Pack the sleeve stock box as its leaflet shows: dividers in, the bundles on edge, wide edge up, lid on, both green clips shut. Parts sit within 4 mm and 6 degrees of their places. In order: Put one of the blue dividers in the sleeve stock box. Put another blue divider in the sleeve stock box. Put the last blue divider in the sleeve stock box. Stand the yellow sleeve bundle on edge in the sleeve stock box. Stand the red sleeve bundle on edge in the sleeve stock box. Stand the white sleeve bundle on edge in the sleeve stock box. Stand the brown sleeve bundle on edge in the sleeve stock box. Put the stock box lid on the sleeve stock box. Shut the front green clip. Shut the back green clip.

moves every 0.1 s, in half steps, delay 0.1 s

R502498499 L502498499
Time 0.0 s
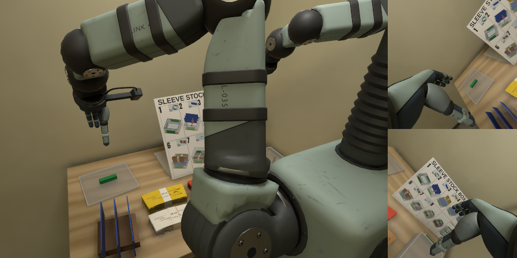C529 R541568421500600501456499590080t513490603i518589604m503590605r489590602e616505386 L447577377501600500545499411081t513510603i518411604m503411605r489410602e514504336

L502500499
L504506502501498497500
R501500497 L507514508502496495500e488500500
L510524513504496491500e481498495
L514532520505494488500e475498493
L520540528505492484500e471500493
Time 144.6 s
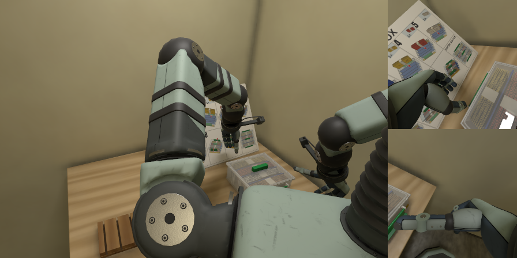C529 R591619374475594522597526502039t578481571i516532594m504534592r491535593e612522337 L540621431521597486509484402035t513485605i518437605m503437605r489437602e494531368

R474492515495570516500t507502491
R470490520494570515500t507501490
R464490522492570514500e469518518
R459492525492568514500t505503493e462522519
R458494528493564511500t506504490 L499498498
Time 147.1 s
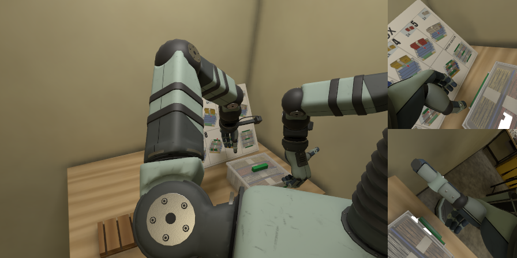C529 R575618386485593535538538415018t603502528i516532594m504534592r491535593e602533345 L540622431522597486509484402035t513485605i518437605m503437605r489437602e493531369

R500570491
R500596491
R502600495
R501590497
R498572501
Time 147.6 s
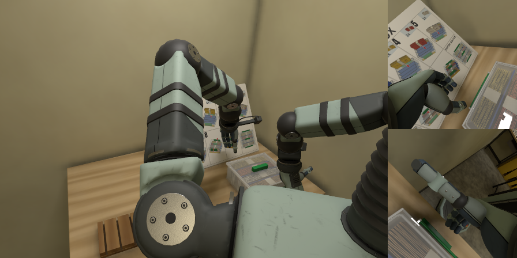C529 R575640385485593534539537416017t603503528i516532594m504534592r491535593e602547351 L540622431522597486509484402035t513485605i518437605m503437605r489437602e493531369

R497544506
R494524513
R491508521
R489502525
R488498523
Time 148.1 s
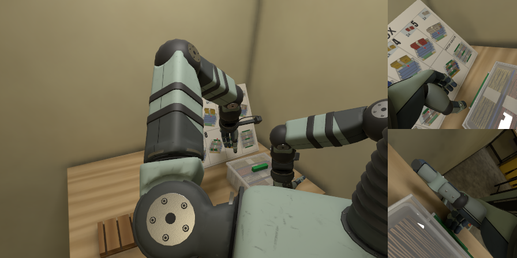C529 R573647390485593534539537416017t603503528i516532594m504534592r491535593e596553353 L540622431522597486509484402035t513485605i518437605m503437605r489437602e493531369

R491496517
R498492508
R502488499 L502498496
R506486490
R507490484
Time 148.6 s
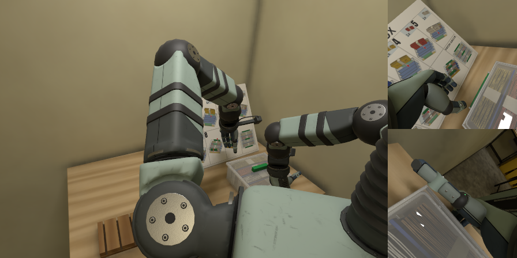C529 R572645392485593534539537416018t603503528i516532594m504534592r491535593e594553353 L540622431522597486509484402035t513485605i518437605m503437605r489437602e494531369

R510492481
R510492481m500498499
R510488481m500497499
R508484482m500497498
R506480483m500497498
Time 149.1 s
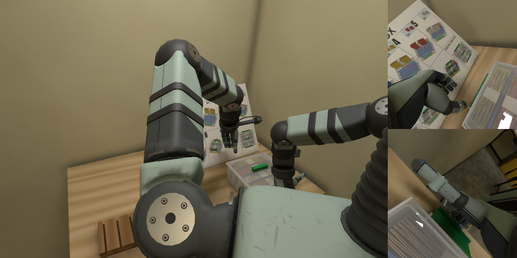C529 R574643388485593535539538416017t603503528i516532594m504533592r491535593e599549352 L540622431522597486509484402035t513485605i518437605m503437605r489437602e493531369

R506476485
R504474491m500500499
R503472494m500502501
R502472499
R499472503
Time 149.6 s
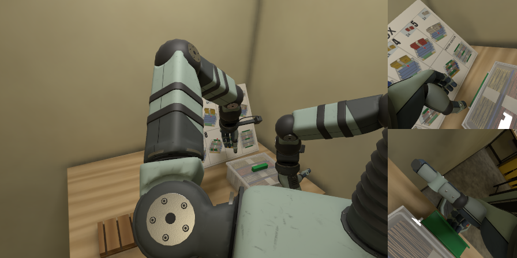C529 R574636386485593535539538416017t603502528i516532594m504533592r491535593e602544351 L540622431522597486509484402035t513485605i518437605m503437605r489437602e493531369

R496478509
R494482513
R491488517
R492492518
R494496515
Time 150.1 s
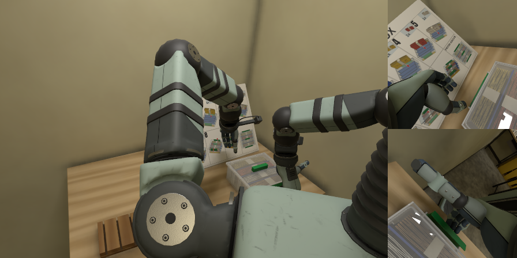C529 R573632390485593534538537416017t603502528i516532594m504533592r491535593e597543350 L540622431522597486509484402035t513485605i518437605m503437605r489437602e494531369

R498496504
R506494487
R514488472
R514466469
R513446474
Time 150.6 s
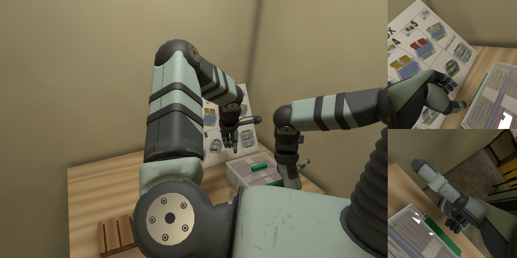C529 R574630388485593534538537416017t603502528i516532594m504533592r491535593e599542350 L540622431522597486509484402035t513485605i518437605m503437605r489437602e494531369

R506440485
R502448492
R501464497
R502480499
hold
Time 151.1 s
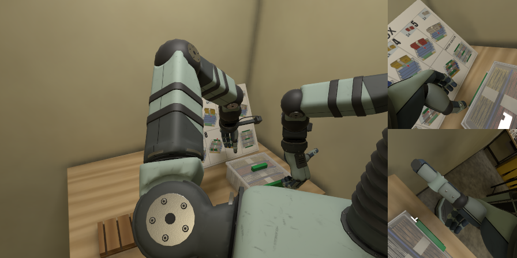C529 R574618386485593535538538416017t603502528i516532594m504533592r491535593e602533345 L540622431522597486509484402035t513485605i518437605m503437605r489437602e493531369

hold
hold
Lt511514499i500506501m500507501r500507501
R501498497 Lt511519500i500512497m500512496r499512497
Lt510522498i500513497m500512496r500512497
Lt510520495i500512496m500512495r501512496
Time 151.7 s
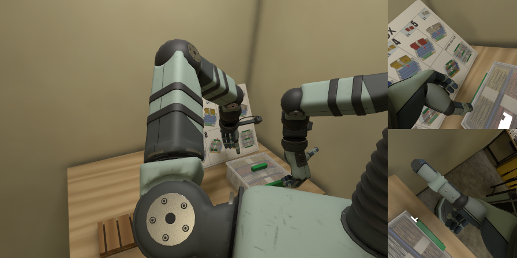C529 R574617386485593534538538416017t603502528i516532594m504533592r491535593e602533345 L540622431522597486509484402042t523502605i518448604m503447603r489447601e494531369

Lt510519493i500512495m501511494r501511495
Lt509516493i499511495m501511494r501510495
Lt507514492i499511494m501510494r501510495
Lt511509492i499509495m500509495r501508497
Lt512507492i499507496m500506496
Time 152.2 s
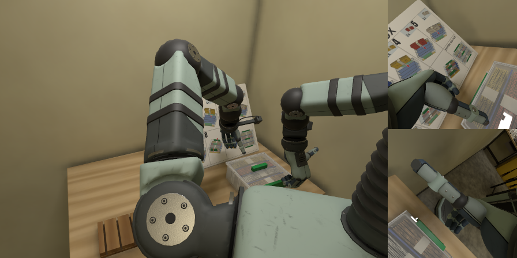C529 R574617386485593534538538416018t603502527i516532594m504533592r491535593e601533345 L540622431522597486509484402047t535521597i517463597m505462595r490461594e494531369

Lt513503493
Lt512501494
Lt510500496
R502500496t497495514i503516508m499514508r499515507 L502498499498498501500t509499496
R509498492503500501500t484490541i502542512m499541513r498534509 L508494507491490505500t510500494
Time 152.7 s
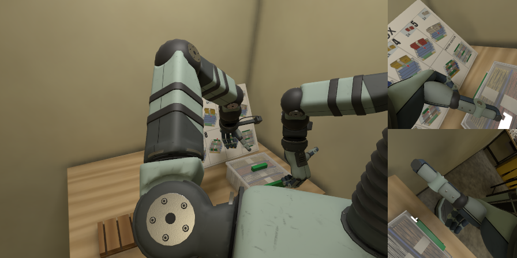C529 R575618386485593534538538416021t602501530i517534596m504536594r491537594e602533345 L540622431522597486509483402043t555522589i516468594m504466592r491465593e494531369

R518498487505500502500t462489559i501542510m499543511r499540508 L520488514482482508500t511502491
R526496485505502502500t438494558i499534503r500530503 L531484522475474512500t511500491
R526496485505502502500t425500539i498518499m500520500r501518500 L534484524471470514500t511499491
R520496486505502502500t445500518i499512499m500515500r500516500 L530490520475472512500t510499492
R511498491t470500504i499507499 L523496512482478508500t507498494
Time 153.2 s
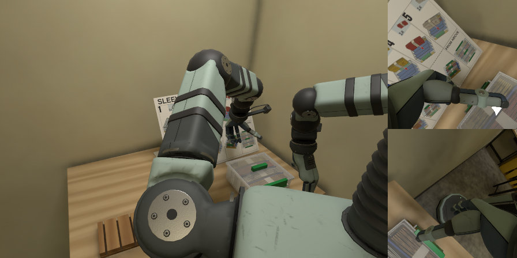C529 R580617383485591539537542417080t523490603i518584605m503585605r490582603e610531344 L546619436517594470532466412041t573521577i516468594m504466592r491465593e514538371

R503498494i500505499 L513500506490486506500t508499492
Rt497500500i500503499 L504502502495494503500t508501490
L499502498497498502500t506500492
Rt499500500 Lt507500489
Lt507501487
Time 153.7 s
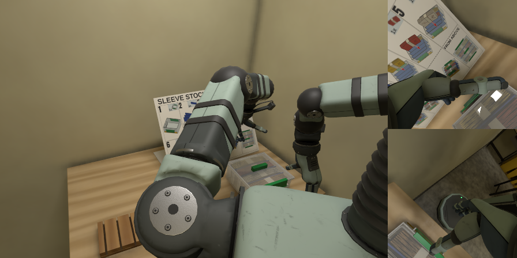C529 R580617383485591539537542417080t513490603i518589604m503590605r489589603e611531343 L548619438516593466539462416036t584516567i516468594m504466592r491465593e522544371

Lt506498490
Lt506497492
Lt505497492
Lt504498493
Lt504499488
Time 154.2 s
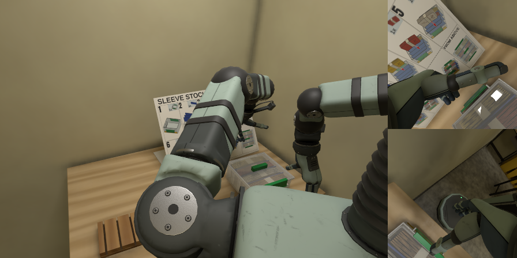C529 R580617383485591539537542417080t513490603i518589604m503590605r489589603e611531343 L548619438516593466539462416030t593510555i516468594m504466592r491465593e522544371

L498500497t505497488
Lt504496489
L498498497t503497492
Lt503497489
Lt503496491
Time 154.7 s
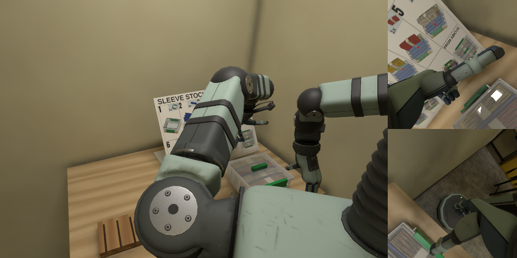C529 R580617383485591539537542417080t513490603i518589604m503590605r489589603e611531343 L548619438516593466539462416025t600505538i516468594m504466592r491465593e521544371

Lt502495489
Lt501498491
hold
hold
hold
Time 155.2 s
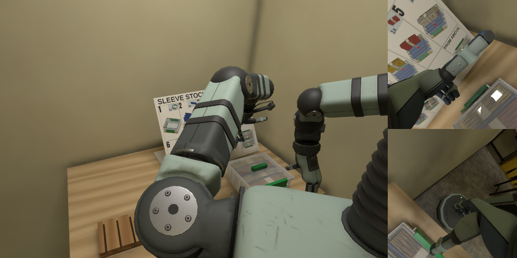C529 R580617383485591539537542417080t513490603i518589604m503590605r489589603e611531343 L548619438516593466539462416020t602499526i516468594m504466592r491465593e521544371

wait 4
L504532502
L507566505500502500500
L506594503
L503598501
L500590496502500499500
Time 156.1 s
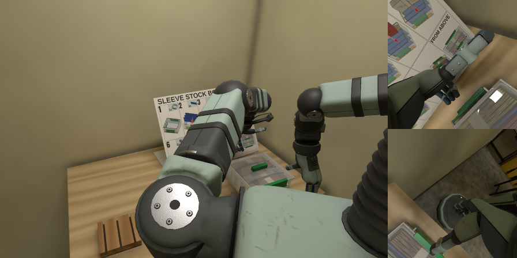C529 R580617383485591539537542417080t513490603i518589604m503590605r489589603e611531343 L549636439515592465539462416020t602499526i516468594m504466592r491465593e523555374

L501572493
L504544486
L508524482
L511508475
L511500471
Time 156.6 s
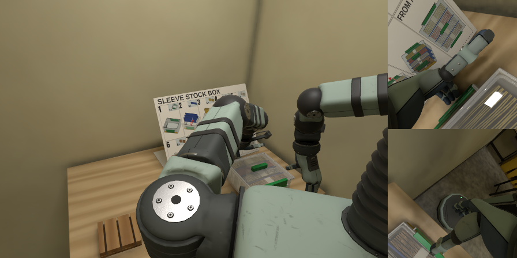C529 R580617383485591539537542417080t513490603i518589604m503590605r489589603e611531343 L551648436516593466538462416020t602499526i516468594m504466592r491465593e523560374

L509496472
L507496475
L506492485
L502488495
L498488504
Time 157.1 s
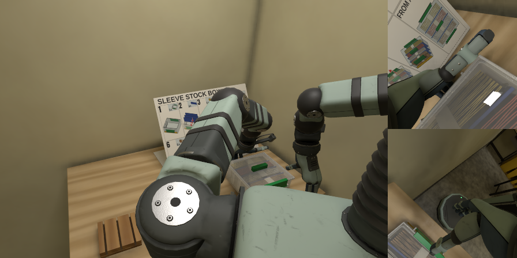C529 R580617383485591539537542417080t513490603i518589604m503590605r489589603e611531343 L552647431516593466538462416020t602499526i517467594m504466592r491465593e522556374

L494490510i500501499
L492490514i499502498m500501499
L490490515i500503498m500502498
L490488515m500503497
L491484512m500502498
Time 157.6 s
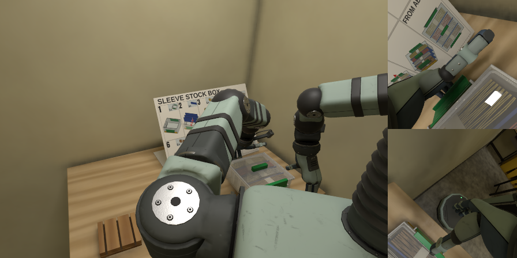C529 R580617383485591539537542417080t513490603i518589604m503590605r489589603e611531343 L551645435516593466538462416019t602499526i516469593m504467592r491465593e523557374

L493480511i500500501m500500501
L493476508i500498501
L495474503i500498501m500499501
L497470499
L500470496
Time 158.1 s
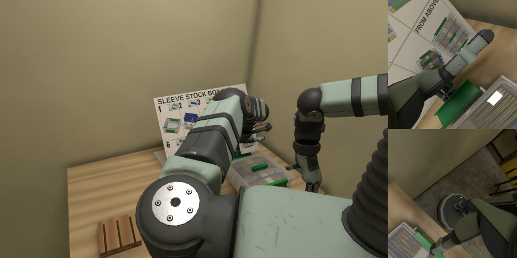C529 R580617383485591539537542417080t513490603i518589604m503590605r489589603e611531343 L549639438516593466538462416019t602499526i517468594m504467592r491465593e523556374

L502472492
L504478486
L506480483
L510486476
L511490475
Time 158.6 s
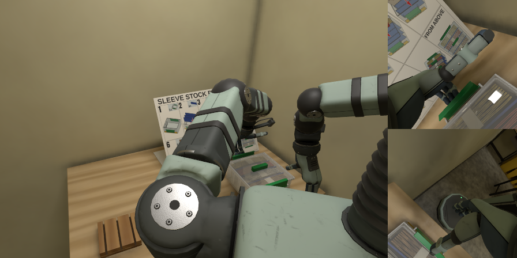C529 R580617383485591539537542417080t513490603i518589604m503590605r489589603e611531343 L550634436516593466538462416019t602499526i517468594m504467592r491465593e522551373

L507494480
hold
L495494507
L487488521i500502499
L486468524i500501499
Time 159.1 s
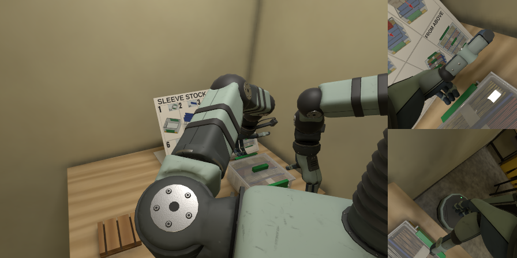C529 R580617383485591539537542417080t513490603i518589604m503590605r489589603e611531343 L551632434516593466538462416019t602499526i517468594m504467592r491465593e522548372

L488448519i500501500
L494438510i500499500
L497444502
L500462496
L498478497
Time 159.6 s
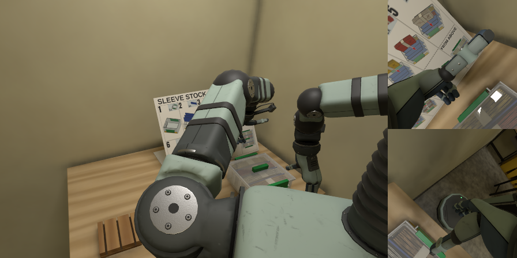C529 R580617383485591539537542417080t513490603i518589604m503590605r489589603e611531343 L549620438516593466538462416019t602499526i517468593m504467592r491465593e523546371

hold
hold
hold
hold
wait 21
L496482493501502497500t498503512i501488507m499489507r499488505
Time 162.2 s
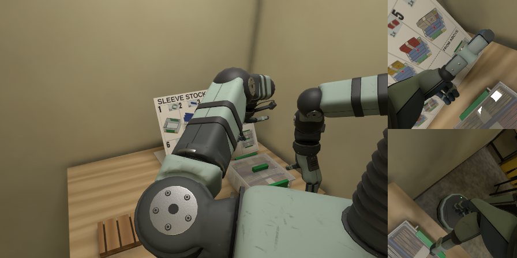C529 R580617383485591539537542417080t513490603i518589604m503590605r489589603e611531343 L549619438516593466538462416019t602499526i517468593m504467592r491465593e523544371

L490464490504504495500t486508540i503458512m499464513r498465509
L480456489505504493500t465509559i502458511m499458512r498462507e460466498
L476460486504504491500t441506560i499469505m500463506r500470504
L480470489502504492500t427500542i498482500m500478501r501478500
L488480491503504494500t445500520i499487499m500484500r501484500
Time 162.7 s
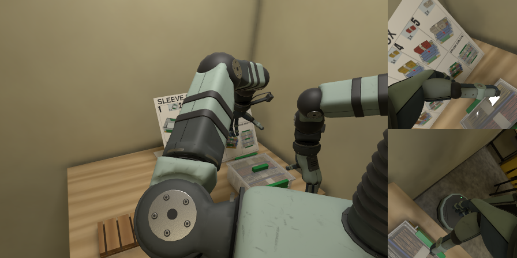C529 R580617383485591539537542417080t513490603i518589604m503590605r489589603e611531343 L545610437520593468533463413075t559511592i518424606m503423606r489425603e514537370

Lt468500506
L500496496t490501500i500493498r500493500
Lt494500500i500497499r500497500
hold
Lt497500500
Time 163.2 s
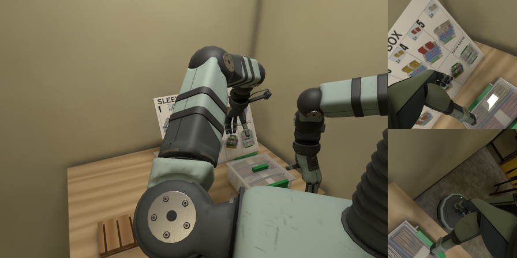C529 R580617383485591539537542417080t513490603i518589604m503590605r489589603e611531343 L544609436521592468531463413081t514510603i518412605m503411606r489410602e510534369

hold
hold
hold
hold
hold
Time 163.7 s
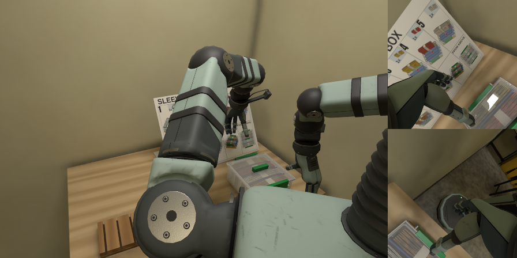C529 R580617383485591539537542417080t513490603i518589604m503590605r489589603e611531343 L544609436521592468531463413081t513510603i518412604m503411606r489410602e510534369

hold
hold
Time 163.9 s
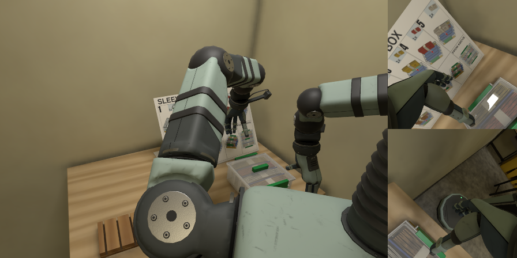C529 R580617383485591539537542417080t513490603i518589604m503590605r489589603e611531343 L544609436521592468531463413081t513510603i518412604m503411606r489410602e510534369

hold
hold
hold
hold
hold
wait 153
done
